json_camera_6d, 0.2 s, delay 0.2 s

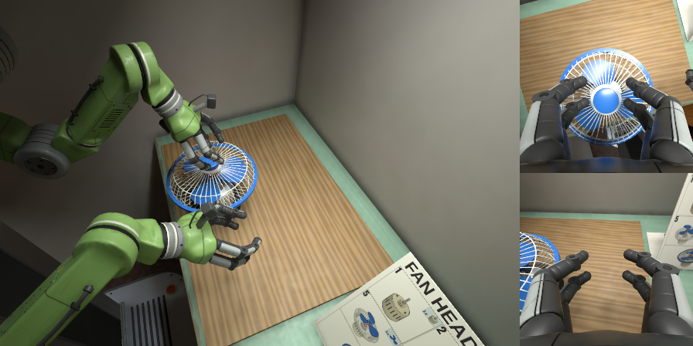R -34 126 574, 73 8 68, 45 68 -57, 50, tips 18 -33 147, 18 33 146, -18 33 147, -18 -33 147. L -115 -53 677, 44 55 71, 8 76 -64, 55, tips 18 36 147, 18 -36 147, -18 -35 147, -18 36 147. Base. Camera 1505, -1 -64 -76
{"right": {"position": [-0.034, 0.126, 0.574], "rotation": [0.506, -0.726, -0.465, 0.454, 0.683, -0.573], "gripper": 0.050, "thumb": [0.018, -0.033, 0.147], "index": [0.018, 0.033, 0.146], "middle": [-0.018, 0.033, 0.147], "ring": [-0.018, -0.033, 0.147]}, "left": {"position": [-0.115, -0.053, 0.677], "rotation": [0.893, -0.343, -0.291, 0.083, 0.762, -0.642], "gripper": 0.055, "thumb": [0.018, 0.036, 0.147], "index": [0.018, -0.036, 0.147], "middle": [-0.018, -0.035, 0.147], "ring": [-0.018, 0.036, 0.147]}, "base": [0.000, 0.000, 0.000]}

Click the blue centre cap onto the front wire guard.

{"right": {"position": [-0.034, 0.126, 0.574], "rotation": [0.507, -0.727, -0.464, 0.454, 0.682, -0.573], "gripper": 0.050, "thumb": [0.018, -0.033, 0.147], "index": [0.018, 0.033, 0.146], "middle": [-0.018, 0.033, 0.147], "ring": [-0.018, -0.033, 0.147]}, "left": {"position": [-0.114, -0.043, 0.688], "rotation": [0.893, -0.343, -0.291, 0.083, 0.762, -0.642], "gripper": 0.054, "thumb": [0.018, 0.036, 0.147], "index": [0.018, -0.035, 0.146], "middle": [-0.018, -0.035, 0.147], "ring": [-0.018, 0.035, 0.147]}, "base": [0.000, 0.000, 0.000]}
